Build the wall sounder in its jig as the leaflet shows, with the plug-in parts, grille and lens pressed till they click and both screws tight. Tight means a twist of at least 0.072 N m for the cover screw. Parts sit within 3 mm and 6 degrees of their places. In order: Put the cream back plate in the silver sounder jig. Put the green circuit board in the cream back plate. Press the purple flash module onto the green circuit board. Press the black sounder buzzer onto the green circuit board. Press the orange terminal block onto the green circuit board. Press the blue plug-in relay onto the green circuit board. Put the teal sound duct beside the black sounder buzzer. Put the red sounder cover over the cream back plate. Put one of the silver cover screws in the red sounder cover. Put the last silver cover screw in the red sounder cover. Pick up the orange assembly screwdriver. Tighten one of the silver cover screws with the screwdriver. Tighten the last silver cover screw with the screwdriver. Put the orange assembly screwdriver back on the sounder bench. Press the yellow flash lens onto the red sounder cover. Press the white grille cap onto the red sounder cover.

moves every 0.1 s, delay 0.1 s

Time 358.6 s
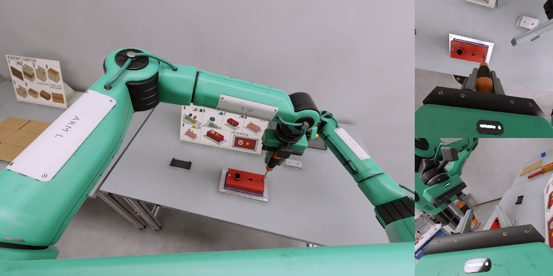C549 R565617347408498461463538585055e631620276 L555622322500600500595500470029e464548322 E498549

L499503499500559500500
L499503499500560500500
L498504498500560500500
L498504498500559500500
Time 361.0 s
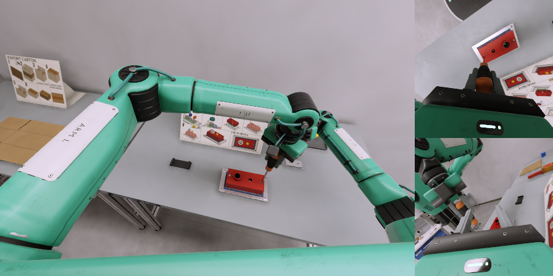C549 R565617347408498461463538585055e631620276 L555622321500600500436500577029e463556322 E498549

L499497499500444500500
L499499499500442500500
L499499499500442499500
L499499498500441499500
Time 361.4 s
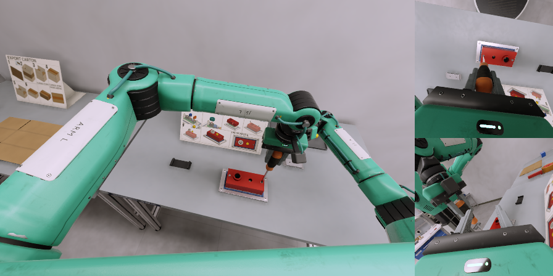C549 R565617347408498461463538585055e631620276 L555621321499600500401500515029e463555322 E498549

L499499498499441499500e503494499
L499499499499441500500
L499499499500442500500
L499499499501442500500
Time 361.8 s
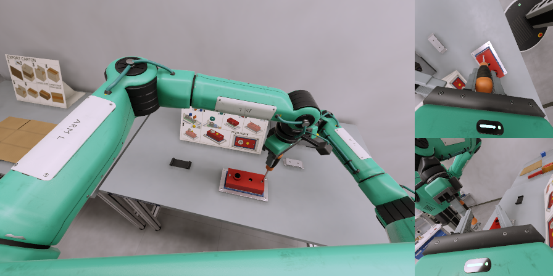C549 R565616347408498461463538585055e631619276 L555620321500600499424500435029e463551322 E498549

L499499498500441499500
L499499499500441499500
L499499499500441500500
L499499499500441500500
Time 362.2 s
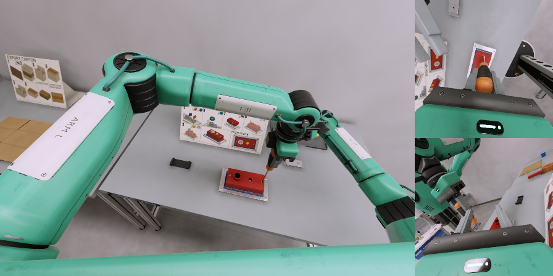C549 R565616347408498461463538585055e631619276 L555620321501600500499500400029e463549322 E498549

L500498499500441500500
L499499499500442500500
L499499499500442500500
L498499499500441500500
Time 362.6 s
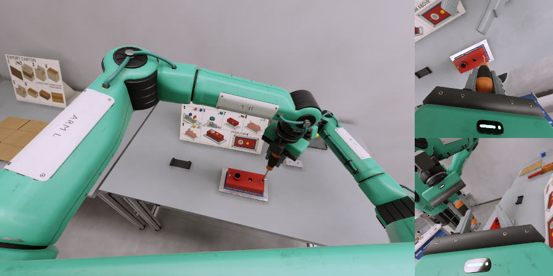C549 R565616347408498461463538585055e631619276 L555620321500600500575500434029e464547321 E498549

L499498499500442499500
L499499499500441499500
L499499499500441500500
L499499499500446500500
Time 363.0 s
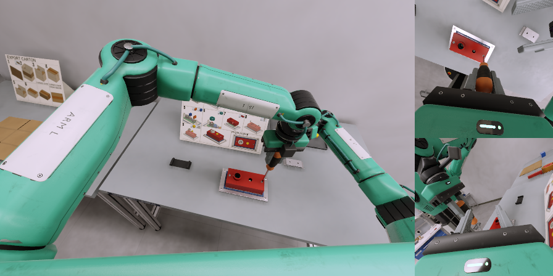C549 R565616347408498461463538585055e631619276 L555620321500600500599500514029e464543321 E498549

L499502499500465500500
L498505499500491500500
L498505499500522500500
L498504499500545500500
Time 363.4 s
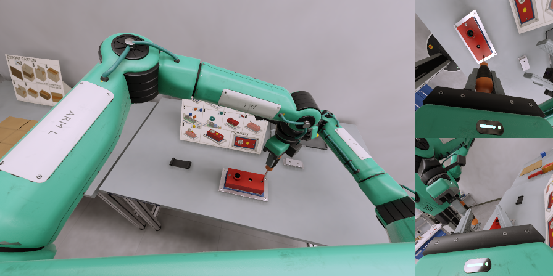C549 R565616347408498461463538585055e631619276 L555621321500600500580500560029e465541320 E498549

L499504499500557500500
L499504499500560500500
L499504499501559500500
L499504498501559500500
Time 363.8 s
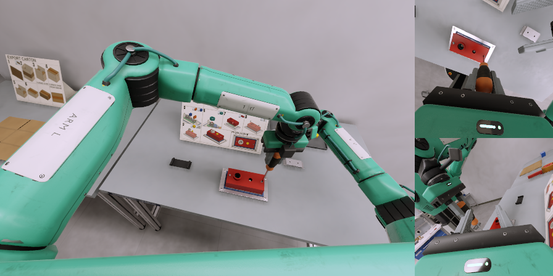C549 R565616347408498461463538585055e631619277 L555621322500600500600500491029e465545321 E498549

L499504499500560500500
L499504499500560500500
L498504499500560500500
L498504498500560500500
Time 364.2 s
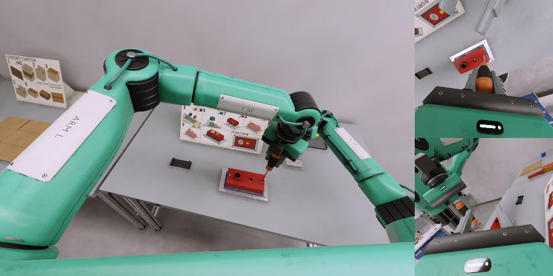C549 R565616347408498461463538585055e631619277 L555621322500600500559500419029e464548322 E498549

L498504499500560500500
L499504498500560500500
L499504499500560500500
L499504498500559500500
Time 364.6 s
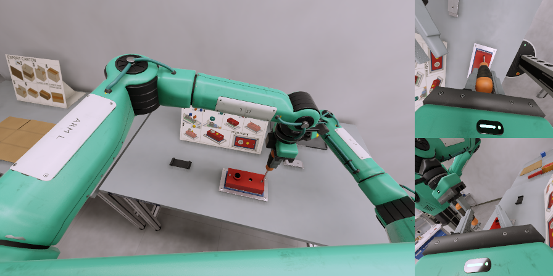C549 R565616347408498461463538585055e631619277 L555621322500600500477500403029e463551322 E498549

L499504499500560500500
L499504498500561500500
L499504499500560500500
L498504498500559500500
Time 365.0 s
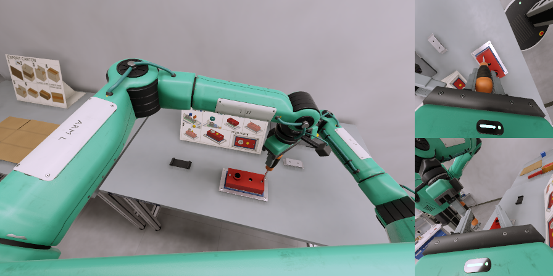C549 R565616347408498461463538585055e631619277 L555621322500600500411500454029e463553322 E498549

L498504499500560500500
L499504499500560501500
L499504499500560501500
L499504498500556501500
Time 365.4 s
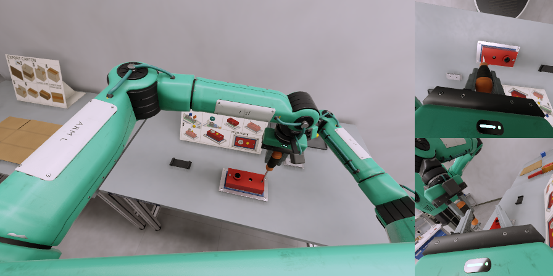C549 R565616347408498461463538585055e631619277 L555621322500600500407500536029e463555323 E498549

L498504498500536500500
L498504498500515500500
hold
hold
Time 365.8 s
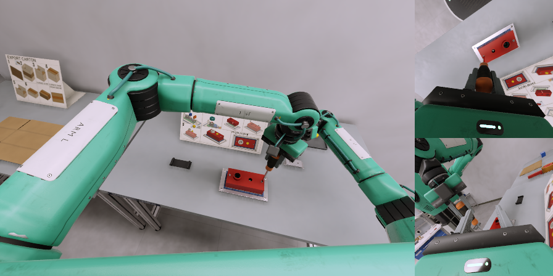C549 R565616347408498461463538585055e631619277 L555621322500600500438500579029e463556323 E498549

L499500499
L499497499499496501500
L499496499499477500500
L498496498500455500500
